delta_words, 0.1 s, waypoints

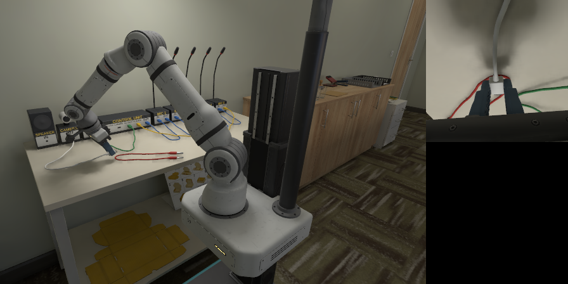R -414 456 960, 30 90 32, -72 -1 69, 19. Base. Camera 1301, 1 38 92, 100 -3 0

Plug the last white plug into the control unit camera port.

R left 2 up 17 away 19 tipnear 3 ccw 4 tipleft 2 close 19 B500500500
